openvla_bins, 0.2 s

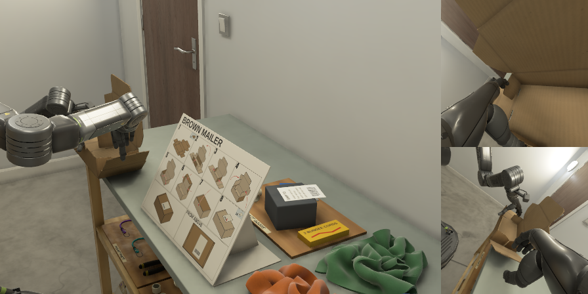R -300 10 1545, -6 83 55, -36 -53 77, 50, tips 15 14 125, 21 79 125, 4 80 125, -12 80 121, -27 82 110. L -449 -16 1819, 12 90 41, -31 43 -85, 96, tips 15 35 107, 21 -129 108, 4 -130 109, -13 -130 105, -30 -124 85. Base. Camera 1571, -1 -92 -39

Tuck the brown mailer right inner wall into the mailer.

135 148 120 133 128 130 134 128 128 128 128 128 128 128 128 128 128 128 128 128 128 128 128 128 128 128 128 128 255 128 128 128 128 128 128 128 128 128 128 128 128 128 128 128 128 128 128
